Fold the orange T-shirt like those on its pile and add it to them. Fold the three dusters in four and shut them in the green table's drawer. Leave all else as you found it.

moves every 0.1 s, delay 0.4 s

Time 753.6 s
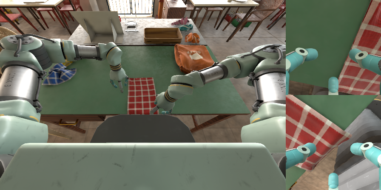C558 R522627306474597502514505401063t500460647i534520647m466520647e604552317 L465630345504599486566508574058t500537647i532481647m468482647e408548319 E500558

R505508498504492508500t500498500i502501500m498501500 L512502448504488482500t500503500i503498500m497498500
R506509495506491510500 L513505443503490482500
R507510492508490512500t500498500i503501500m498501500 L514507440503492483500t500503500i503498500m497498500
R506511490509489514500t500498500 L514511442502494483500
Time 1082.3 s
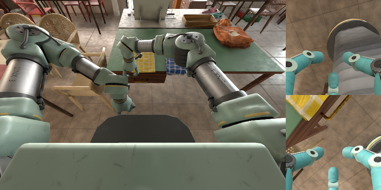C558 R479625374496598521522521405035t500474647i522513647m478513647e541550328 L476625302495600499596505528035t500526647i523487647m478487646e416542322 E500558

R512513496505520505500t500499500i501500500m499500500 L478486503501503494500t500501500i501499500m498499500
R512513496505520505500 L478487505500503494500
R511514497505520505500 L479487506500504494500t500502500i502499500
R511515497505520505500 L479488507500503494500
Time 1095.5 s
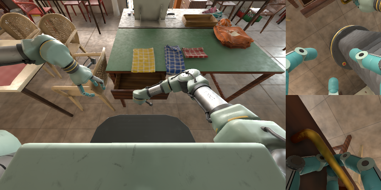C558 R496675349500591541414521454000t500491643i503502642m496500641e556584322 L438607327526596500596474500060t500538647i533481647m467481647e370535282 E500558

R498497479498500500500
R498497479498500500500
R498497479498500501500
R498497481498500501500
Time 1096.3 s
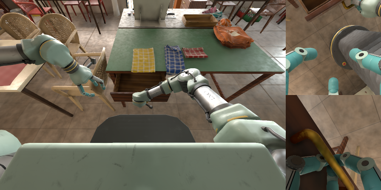C558 R496675342500592539414520453000t500491643i503502642m496500641e556584322 L438607327526596500596474500060t500538647i533481647m467481647e370535282 E500558

hold
hold
R498497491t500496503i505503505m495505506
R498497489499500501500t500498503i504502505m496504506
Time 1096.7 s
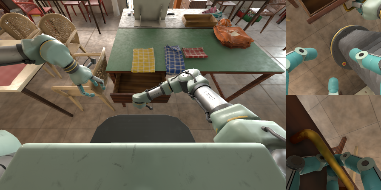C558 R496675340500592538414519453000t500491643i503502642m496500641e556584322 L438607327526596500596474500060t500538647i533481647m467481647e370535282 E500558

R499498486t500499503i507504504m498504505
R501500485498500500500t500504500m503501501
R501500483t500507499m506500500
R501501481497500500500t500509498
R501501481t500509498
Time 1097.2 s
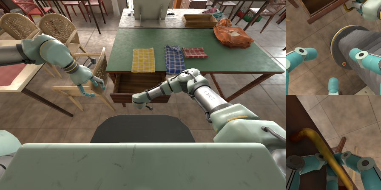C558 R496675339500593538414519453003t500487646i507504645m493501645e556584322 L438607327526596500596474500060t500538647i533481647m467481647e370535282 E500558

R501501481t500510498
R501501482498501500500t500517491i484491491m519491488
R500501484t500528482i471484478m532483474
Rt500534474i465480468m537480462
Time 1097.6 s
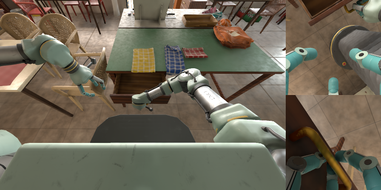C558 R496674336500593537414518453007t500486649i511506646m492502648e556584322 L438607327526596500596474500060t500538647i533481647m467481647e370535282 E500558

Rt500532476i468482470m536481463
hold
Ri469484471
hold
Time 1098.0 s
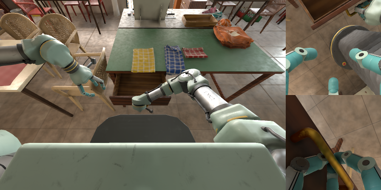C558 R496675333500594535414518453000t500491648i506503644m496500646e556584322 L438607327526596500596474500060t500538647i533481647m467481647e370535282 E500558

hold
R499499491
R499499489498500500500
R499499487497500500500
R499499486496500501500
R499499486496500501500
R499499485
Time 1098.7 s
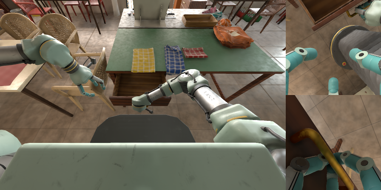C558 R496675332500594535414518453000t500492647i505502644m496500646e556585322 L438607327526596500596474500060t500538647i533481647m467481647e370535282 E500558

R499499486497500500500
R499499487
hold
hold
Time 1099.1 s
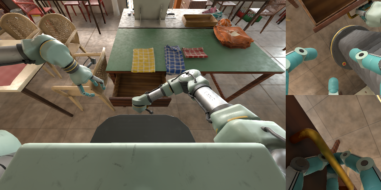C558 R496675330500595532414516452000t500492647i505502644m496500646e557585322 L438607327526596500596474500060t500538647i533481647m467481647e370535282 E500558

R499499491
hold
hold
R499499491498500501500
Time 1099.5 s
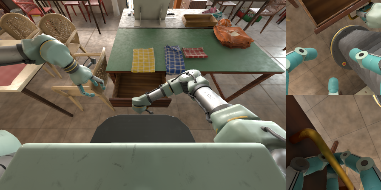C558 R496675329500595530414515452000t500492647i505502644m496500646e557585322 L438607327526596500596474500060t500538647i533481647m467481647e370535282 E500558

R499499490
R499499488
R499499486498500500500
R499499485497500500500
R499499485e496500500
R499499486
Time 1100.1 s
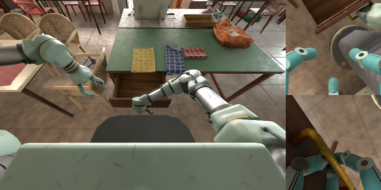C558 R496675328500596529414515452000t500492647i505502644m496500646e557585322 L438607327526596500596474500060t500538647i533481647m467481647e370535282 E500558

R499499487498500500500
hold
hold
hold
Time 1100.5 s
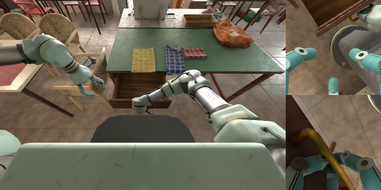C558 R496675326500596528414514451000t500492647i505502644m496500646e557585322 L438607327526596500596474500060t500538647i533481647m467481647e370535282 E500558

hold
R499499491
R499499490
R499499488499501501500
R499499486498501501500
R499499485
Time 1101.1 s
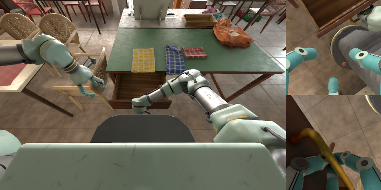C558 R496675325500596527414514451000t500492647i505502644m496500646e557585322 L438607327526596500596474500060t500538647i533481647m467481647e370535282 E500558

R499499484498500500500
R499499486
R499499487
hold
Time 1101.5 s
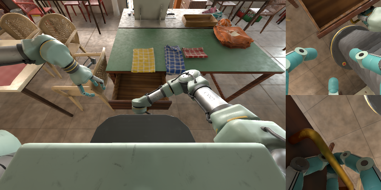C558 R496675323500597526414513451000t500492647i505502644m496500646e557585322 L438607327526596500596474500060t500538647i533481647m467481647e370535282 E500558

hold
hold
hold
R499498493t500529480i472485475m533483468
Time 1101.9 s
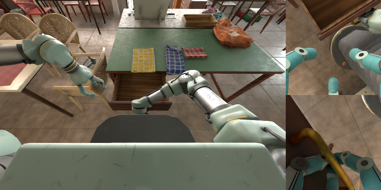C558 R496675321500597525414513451000t500492647i505502644m496500646e557586321 L438607327526596500596474500060t500538647i533481647m467481647e370535282 E500558

Rt500517489i483492488m520491484
R499498494500500500500t500501498i500501500m501502497
R499498495501500501500t500497500i505504503m494506501
Rt500493500i507506503m492507501
R501498497501500500500t500496499i505504502m495505501
R502498498501501500500t500493499i506504501m492506500
R502498499502501500500t500496499
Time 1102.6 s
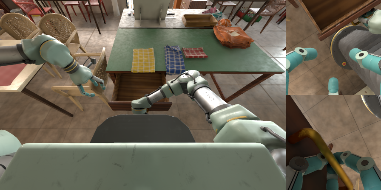C558 R496675321500597525414513451000t500490647i506502644m494501646e557586321 L438607327526596500596474500060t500538647i533481647m467481647e370535282 E500558

Rt500493499i505503500m494504500
R501499500502500500500t500494499i505503500
Rt500495500i505503500m497502500
Ri505503500m496502500
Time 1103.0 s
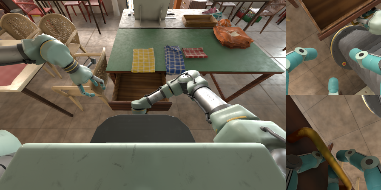C558 R496675321500596526414513451016t500482647i513508647m486508647e557586322 L438607327526596500596474500060t500538647i533481647m467481647e370535283 E500558

R500499500501500500500t500500501
Rm498501500
R501499499501500500500
hold
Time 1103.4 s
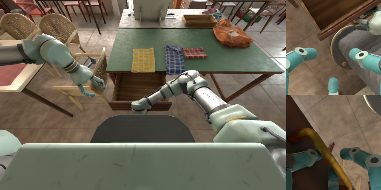C558 R496675321500596528414514452029t500475646i518511647m481511647e556586322 L438607327526596500596474500060t500538647i533481647m467481647e370535283 E500558

R501498499
hold
hold
hold
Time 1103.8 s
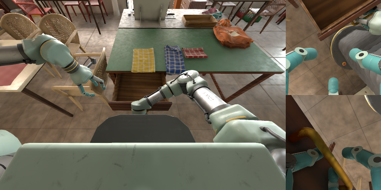C558 R496675321500596529414514452033t500476647i521512647m479512647e556586322 L438607327526596500596474500060t500538647i533481647m467481647e370535283 E500558

hold
R500500500
R500500501
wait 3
R501496498 L501499499500498500500
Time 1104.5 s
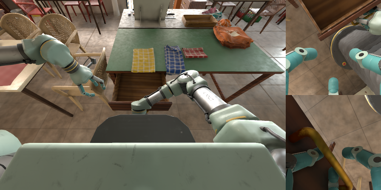C558 R496675321500596529414514452033t500476647i521512647m479512647e556586322 L438607327526596500596474500060t500538647i533481647m467481647e370535283 E500558

R501493496t500499500m499500500 L501499499499496500500
R501487495 L501499500499493500500
R501483493 L501498501499491500500
R501480493 L501498502499490500500
R501478493t500499500i501501500m499501500 L501498502499489500500
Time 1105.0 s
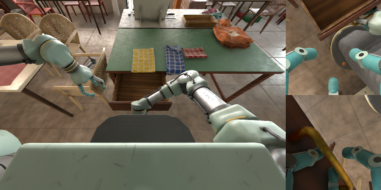C558 R496674321500596529414514452033t500476647i521512647m479512647e556586322 L438607327526596501596474501060t500538647i533481647m467481647e370535283 E500558

R501476494500499500500e499482507 L502499502498486500500e502498503
R502475495500497500500i502501500 L502499503498482500500
R503473496500496500500 L503500505497479499500
R504471495500496500500t500499500 L504500506497477499500i499500500m501500500
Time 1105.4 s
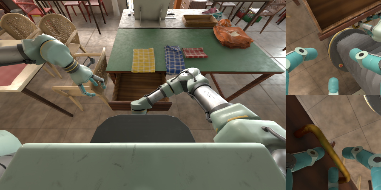C558 R496669320500596529414514452034t500475647i521512647m478512647e556583323 L438607328526596502596474511060t500538647i533481647m467481647e370536283 E500558

R505469496500495501500 L505501507497476499500
R506468496500495501500t500499500m499501500 L507501508497476499500
R507468496500495500500 L508502509497476499500
R508469496500495500500t500499500i501500500 L509502511498476498500t500499500
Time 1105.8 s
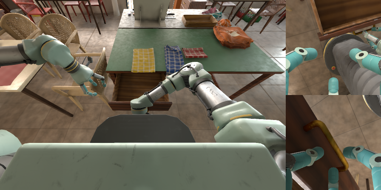C558 R497660318499596529415514449036t500474647i523513647m477513647e556576326 L439607330526596505590474534059t500538647i533481647m467481647e370536283 E500558

R509471497500495500500e510475505 L509503512498476498500
R510472499500495501500t500499500i502501500m499501500 L510503513497476498500
R511474501501495501500t500499500 L511503514497476498500
R513476505502494501500t500498500m498501500 L512503515498476497500m501501500
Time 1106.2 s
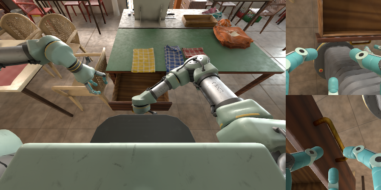C558 R498652317497596529418514445038t500473647i523513647m477514647e559570327 L440608333526596508579474555059t500538647i532481647m468481647e371536285 E500558

R516477512502494500500 L514505517499476497500e510504515
R519477520502494500500t500498500i501501500m498501500 L516506520499476496500e512504517
R523478530502494500500 L518507522499476496500
R526479537503493501500t500498500i502501500m498501500 L520508525499475495500t500499500i499501500
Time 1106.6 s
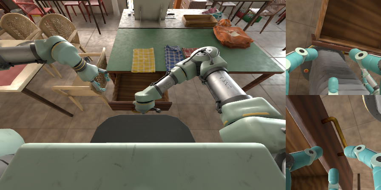C558 R501643317494596529421513440040t500472647i525514647m476514647e562562329 L443609338526596512561475575058t500537647i532481647m468481647e373538288 E500558

R528480543503493501500t500499500e545476491 L521508527499475496500
R529481547503493501500t500498500i502501500 L523509528499476496500
R527483549503494501500m499500500 L523509528499476496500
R526485550503494501500t500498500i502501500m498501500 L523509529500476495500
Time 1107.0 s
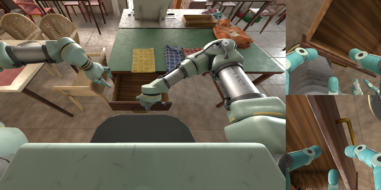C558 R507636325492595531426515435044t500470647i526515647m474515647e571555329 L448612345526595517537474589057t500537647i532481647m469482647e377539293 E500558

R522488548503494501500 L523510529500476495500
R520491547503494501500e519493492 L522509529500477495500
R516493544503494501500 L522510528500479496500
R514495543503494501500t500499500 L522509528500481496500
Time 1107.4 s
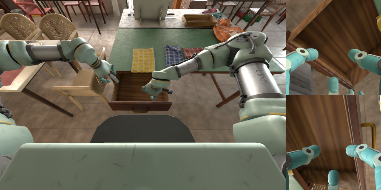C558 R516630342488594533431516429048t500467647i528516647m472516647e587547324 L455615356524594523507474596056t500536647i531482647m469482647e385543303 E500558

R513496543503494500500 L522509529500482495500
R512496543502495500500t500499500i501501500m499500500 L521510529500483495500
R510496543502495500500 L521510530500483495500
R509497543502495501500t500499500m499501500e494504503 L521510530501483495500
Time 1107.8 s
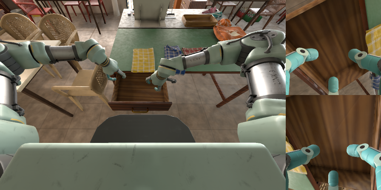C558 R521628356485593535435517426051t500467647i529517647m471517647e592545322 L461618364523593528484475595056t500536647i531482647m469482647e390546308 E500558

R508497544503495501500e491503504 L522510531501483495500
R507498543503495501500e489506505 L522510530501484496500
R505498538502496500500 L519509526500486496500
R503498530502497500500 L515506520500489497500
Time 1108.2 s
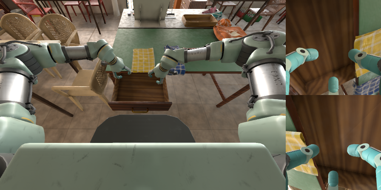C558 R524627370483592536440519422052t500466647i530517647m470517647e594545322 L468622375522592532465477591056t500536647i531482647m469482647e399551314 E500558

R501498518 L509502512501493498500
hold
hold
R500498499
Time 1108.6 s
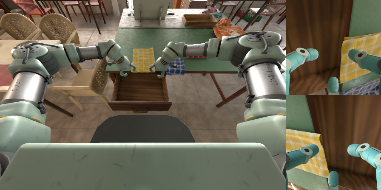C558 R526627384480591536444520420053t500465647i530517647m470518647e591546323 L475626384520591536448479583056t500536647i531482647m469482647e408556319 E500558

L500499499500500500500
hold
hold
hold
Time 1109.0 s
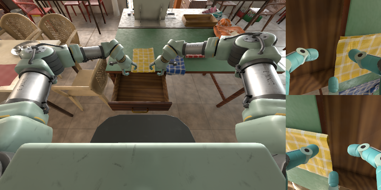C558 R526626387480591537445521419053t500465647i530517647m470518647e589547323 L476626387520590538444479580056t500536647i531482647m469482647e411557320 E500558

hold
R500498498
R500498497 L499498498
hold
hold
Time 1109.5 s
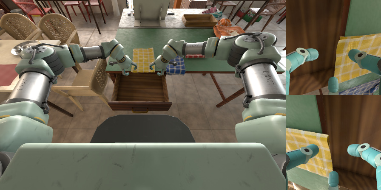C558 R526626387480591537445521419053t500465647i530517647m470518647e589547323 L476626387520591538444479580056t500536647i531482647m469482647e412557320 E500558

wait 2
R498504502501500501500 L502504502501500500500e506502502
R496511505502500501500 L504511505502500499500t500499500i499500500m501501500
R493520509504499502500 L507520509504500498500
R492527512505499503500t500501500m501499500 L509526513505500497500m501500500
